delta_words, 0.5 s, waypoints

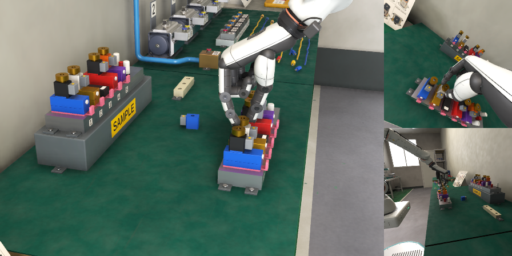R 111 398 939, 0 100 -2, -97 0 25, 0, tips 7 52 177, 36 80 178, 9 63 100, -14 58 88, -31 57 79. Base. Camera 517, 1 41 91, 100 -2 0

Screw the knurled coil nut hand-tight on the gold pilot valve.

R right 0t517508496i489493496m500500500r500500500l501500500 B500500500
